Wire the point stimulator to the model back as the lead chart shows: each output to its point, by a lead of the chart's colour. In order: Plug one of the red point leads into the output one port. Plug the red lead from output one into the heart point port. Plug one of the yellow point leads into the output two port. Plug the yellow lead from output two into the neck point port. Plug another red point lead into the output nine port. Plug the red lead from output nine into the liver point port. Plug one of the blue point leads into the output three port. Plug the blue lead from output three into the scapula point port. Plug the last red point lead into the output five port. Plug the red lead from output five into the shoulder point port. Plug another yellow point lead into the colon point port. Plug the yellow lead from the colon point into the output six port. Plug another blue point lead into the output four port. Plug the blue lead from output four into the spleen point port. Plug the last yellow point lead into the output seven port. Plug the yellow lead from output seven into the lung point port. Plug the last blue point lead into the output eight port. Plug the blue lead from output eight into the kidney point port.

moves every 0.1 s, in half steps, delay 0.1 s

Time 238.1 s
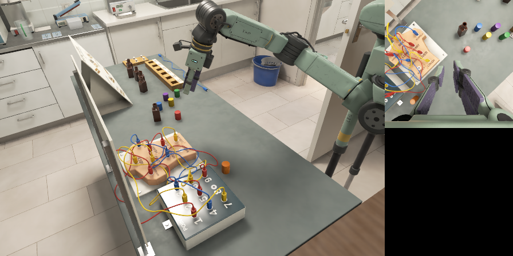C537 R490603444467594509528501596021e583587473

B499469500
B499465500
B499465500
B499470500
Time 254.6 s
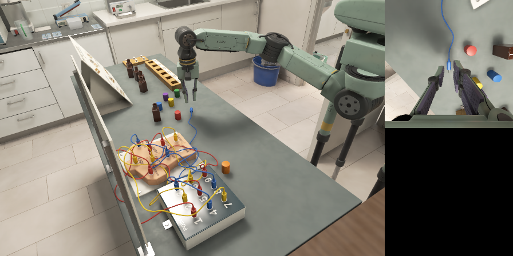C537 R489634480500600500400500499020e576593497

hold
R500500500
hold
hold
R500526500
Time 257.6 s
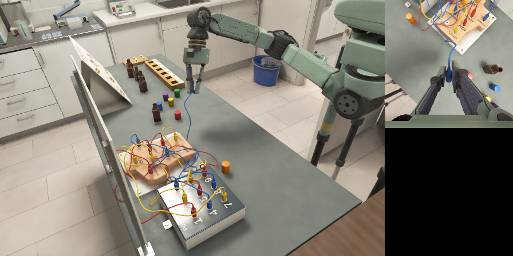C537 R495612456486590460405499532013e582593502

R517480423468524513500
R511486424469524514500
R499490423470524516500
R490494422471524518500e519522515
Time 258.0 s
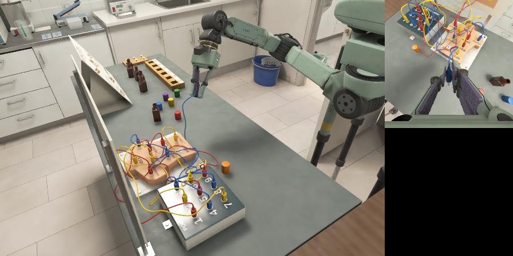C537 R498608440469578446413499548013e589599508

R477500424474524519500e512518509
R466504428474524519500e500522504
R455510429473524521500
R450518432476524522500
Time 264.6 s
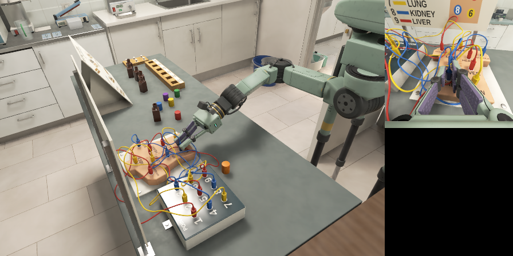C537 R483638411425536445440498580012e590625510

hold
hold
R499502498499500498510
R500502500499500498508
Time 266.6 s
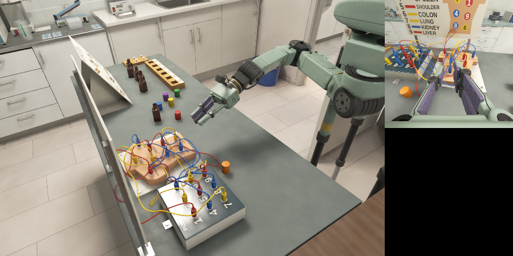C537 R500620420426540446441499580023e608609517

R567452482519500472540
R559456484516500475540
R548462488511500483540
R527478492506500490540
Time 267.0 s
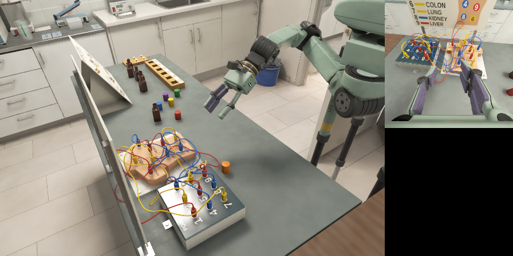C537 R514610417434558452441500581056e612590514

R508496498502498495540
R497504499499498498540
R497506499500500500540
R499504498500500500533
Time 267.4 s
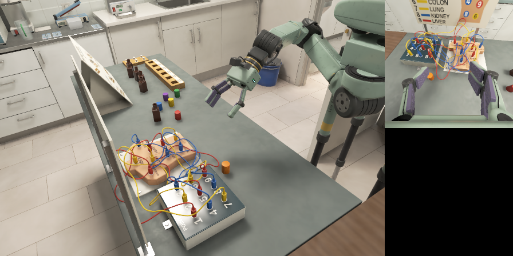C537 R516609416437561453441501580091e612587513

hold
hold
hold
hold
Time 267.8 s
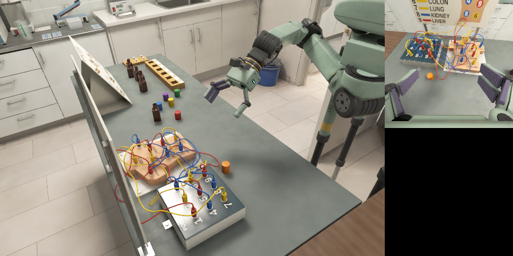C537 R515609416437561453440501580120e612587513

hold
hold
hold
hold
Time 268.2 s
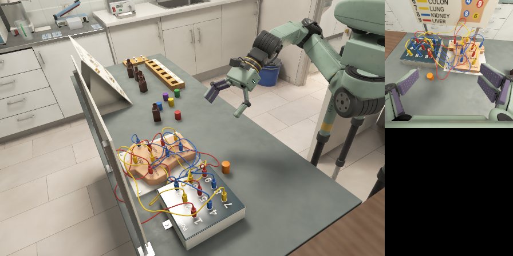C537 R515609416437561453440501580120e612587513

hold
hold
hold
hold
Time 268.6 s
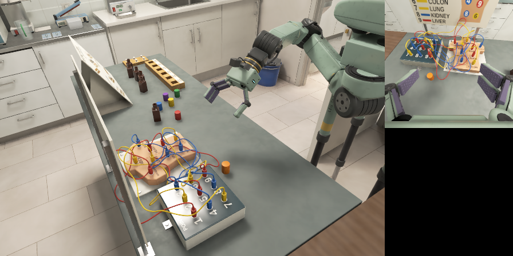C537 R515609416437561453440501580120e612587513

done
